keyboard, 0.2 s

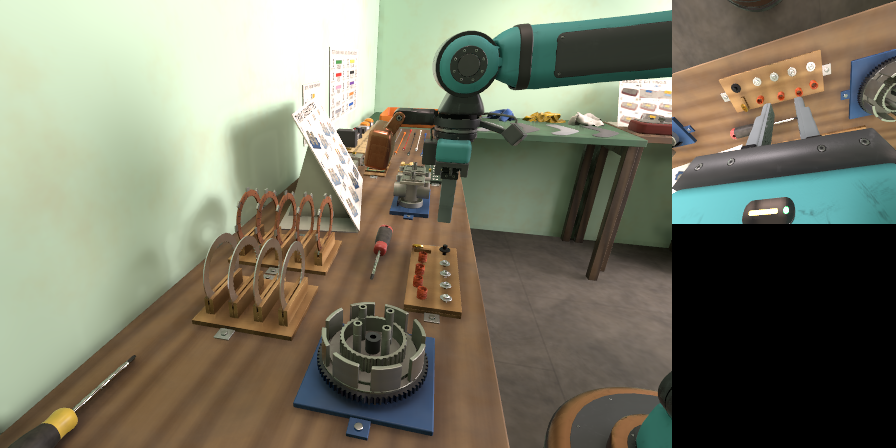R 183 233 607, 0 100 -1, -27 -1 -96, 30. Camera 371, 0 39 92, 100 -1 0

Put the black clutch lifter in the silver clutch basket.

> d17 f22 w43 q1
